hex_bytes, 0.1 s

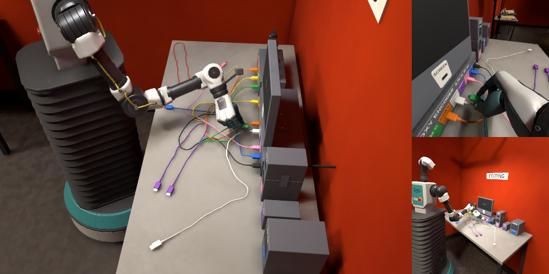R 134 1022 1006, 56 83 -6, -10 0 -99, 4, tips 15 32 124, 16 57 126, 6 45 64, -10 43 57, -22 41 51. Base. Camera 1089, 0 73 68, 100 0 0

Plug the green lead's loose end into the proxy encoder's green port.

800800800800800800FFF8008008008008008008008008008008008008008008007F0802812
